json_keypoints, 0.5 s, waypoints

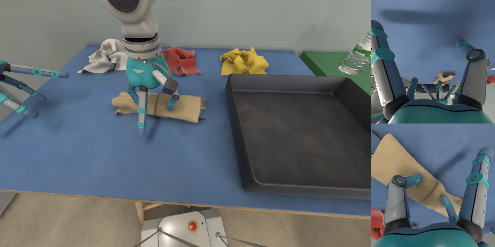R 412 24 31, -2 0 -100, 32 95 0, 56, tips 0 -35 123, 92 0 112, 0 34 123, -97 0 108. L 442 300 45, -10 -45 -89, 83 45 -33, 109, tips 0 62 123, 96 0 108, 0 -61 123, -94 0 111. Base. Head -9 52. Camera 151 -11 278, 61 -9 -79, -15 -99 0
{"right": {"points": [414.1, 23.6, 151.2, 399.9, -11.8, 31.3, 424.5, 59.9, 31.2], "thumb": [0.0, -34.8, 123.4], "index": [92.1, 0.0, 112.1], "middle": [0.0, 34.3, 123.3], "ring": [-96.6, 0.0, 108.2]}, "left": {"points": [454.5, 353.5, 151.9, 495.8, 328.9, 24.3, 388.5, 270.2, 66.4], "thumb": [0.0, 61.6, 123.3], "index": [96.4, 0.0, 108.4], "middle": [0.0, -61.2, 123.4], "ring": [-93.6, 0.0, 110.9]}, "base": [0.0, 0.0, 0.000], "head": [-0.150, 0.902]}

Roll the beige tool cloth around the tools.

{"right": {"points": [431.5, 19.0, 153.2, 417.4, -16.6, 33.3, 442.0, 55.3, 33.1], "thumb": [0.0, -34.6, 123.5], "index": [96.3, 0.0, 108.2], "middle": [0.0, 34.5, 123.3], "ring": [-95.9, 0.0, 108.5]}, "left": {"points": [454.7, 352.9, 152.5, 496.2, 328.5, 24.8, 388.5, 269.5, 67.1], "thumb": [0.0, 61.7, 123.3], "index": [95.9, 0.0, 108.9], "middle": [0.0, -61.5, 123.3], "ring": [-95.9, 0.0, 108.6]}, "base": [-0.8, 0.0, 0.000]}
